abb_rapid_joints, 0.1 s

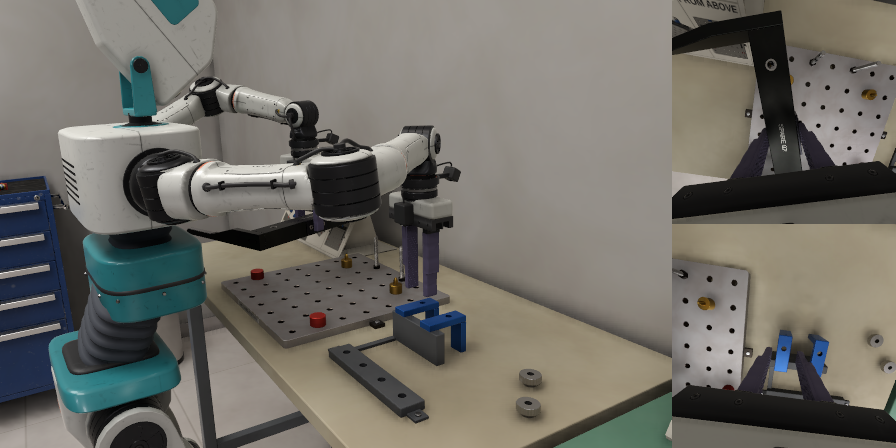R joints 100 66 -95 102 -86 93 -141, 451 -356 965, 0 0 -100, -6 -100 0, 44. L joints 116 18 -108 95 -66 79 85, 444 46 1006, 1 -1 -100, 25 -97 1, 51. Torso joints 360. Base. Camera -185 -1121 1337, 50 83 -24, 85 -53 -5
T_ROB_R: MoveAbsJ [99.8,65.6,-95.1,101.6,-85.5,92.9,-140.7], vmax, fine, tool0;
T_ROB_R: g_MoveTo 44.4;
T_ROB_L: MoveAbsJ [116.2,18.2,-108.3,94.6,-66.0,78.8,84.8], vmax, fine, tool0;
T_ROB_L: g_MoveTo 51.4;
Set_torso [360.5];
Set_base [0.0,0.0,0.0];

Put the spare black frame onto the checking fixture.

T_ROB_R: MoveAbsJ [99.8,65.8,-95.1,101.9,-85.5,92.8,-140.7], vmax, fine, tool0;
T_ROB_L: MoveAbsJ [116.0,12.1,-108.8,85.4,-64.2,79.7,90.6], vmax, fine, tool0;
T_ROB_L: g_MoveTo 41.3;
